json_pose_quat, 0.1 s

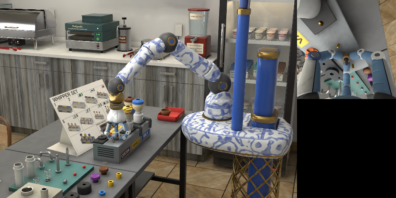R 444 373 89, 0 1 -100, -50 87 1, 17, tips 0 -17 132, 14 8 132, -13 8 132. Base. Camera -352 2005 818, 35 -89 -28, -93 -37 0
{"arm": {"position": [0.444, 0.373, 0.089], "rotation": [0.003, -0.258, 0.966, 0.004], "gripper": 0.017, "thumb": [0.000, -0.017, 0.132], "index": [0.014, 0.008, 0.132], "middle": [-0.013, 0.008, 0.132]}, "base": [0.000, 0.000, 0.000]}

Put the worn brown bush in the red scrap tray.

{"arm": {"position": [0.444, 0.372, 0.110], "gripper": 0.002, "thumb": [0.000, -0.015, 0.131], "index": [0.010, 0.006, 0.130], "middle": [-0.009, 0.005, 0.130]}}
